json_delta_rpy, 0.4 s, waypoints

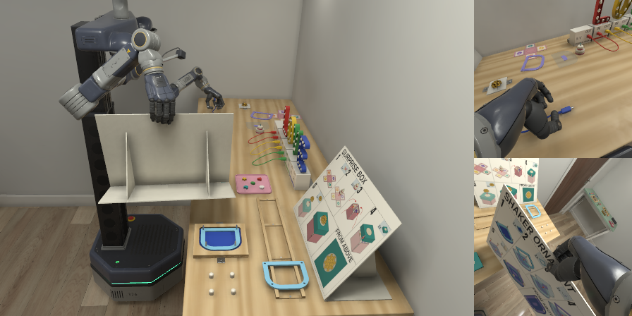R 265 -567 1222, -5 9 -99, 46 -88 -11, 0, tips 18 46 123, 20 59 125, 3 53 124, -12 47 119, -28 54 110. L 428 346 901, 0 -46 -89, -100 1 0, 9, tips 17 -29 106, 18 -64 108, 7 -43 74, -10 -40 66, -21 -39 59. Base. Camera 406 -1643 1667, 7 88 -47, 100 -6 4

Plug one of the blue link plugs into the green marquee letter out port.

{"right": {"position": {"x": 0.0, "y": -0.3, "z": 0.7}, "thumb": {"thumb_x": -6.8, "thumb_y": 29.4, "thumb_z": -17.2}, "index": {"index_x": -0.9, "index_y": -26.0, "index_z": -13.0}, "middle": {"middle_x": 1.2, "middle_y": -8.5, "middle_z": -4.6}, "ring": {"ring_x": 1.0, "ring_y": -5.6, "ring_z": -3.1}, "little": {"little_x": 0.5, "little_y": -0.5, "little_z": 0.0}}, "left": {"position": {"x": -1.9, "y": -23.2, "z": -44.7}, "rotation": {"roll": 0.6, "pitch": 0.1, "yaw": 0.0}, "thumb": {"thumb_x": 0.1, "thumb_y": 0.2, "thumb_z": 0.0}, "index": {"index_x": 0.0, "index_y": 0.0, "index_z": -0.1}, "middle": {"middle_x": 0.0, "middle_y": 0.0, "middle_z": 0.1}, "ring": {"ring_x": -0.1, "ring_y": -0.1, "ring_z": 0.0}, "little": {"little_x": -0.5, "little_y": 0.1, "little_z": 0.1}}, "base": {"forward": 0.1, "left": -0.2, "turn_left": 0.0}}
